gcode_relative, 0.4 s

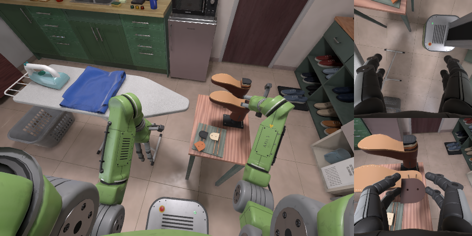R 617 -328 251, 73 -10 -68, -15 -99 0, 51, tips 18 -33 146, 18 34 146, -18 35 147, -18 -34 147. L 361 151 226, 3 -13 -99, -100 -2 -3, 126, tips 18 74 147, 18 -74 147, -18 -74 147, -18 74 147. Base. Camera 103 6 813, 56 5 -83, 9 -100 0

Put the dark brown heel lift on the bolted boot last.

T1 G91 G1 X29.0 Y-3.4 Z-2.4 A0.0 B0.0 C0.0 S51.2
T1 M100 (middle) 0.0 -1.2 -1.0
